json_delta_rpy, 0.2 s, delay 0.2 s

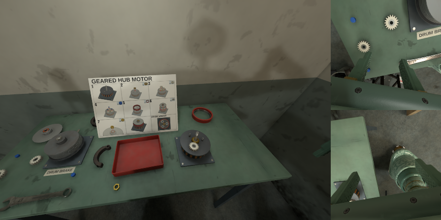R 319 -356 234, 0 -1 -100, -92 -38 1, 110. L 245 622 126, 0 -1 -100, -18 -98 1, 56. Base. Camera 175 14 483, 76 13 -64, 17 -99 0

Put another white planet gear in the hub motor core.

{"left": {"position": {"x": -5.7, "y": 16.1, "z": -31.7}, "rotation": {"roll": 0.1, "pitch": 0.0, "yaw": 0.8}}}
